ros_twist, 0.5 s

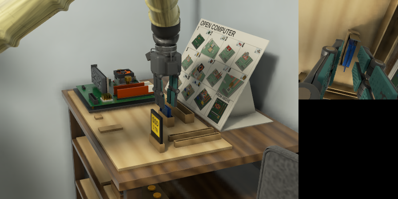R 748 -302 85, 0 0 -100, 89 -46 0, 27. Camera -215 -1077 544, 71 62 -35, 66 -76 -1

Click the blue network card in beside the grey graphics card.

twist: {linear: {x: 0.001, y: -0.002, z: -0.039}, angular: {x: 0.00, y: 0.00, z: 0.00}}
gripper: {position: 0.027}
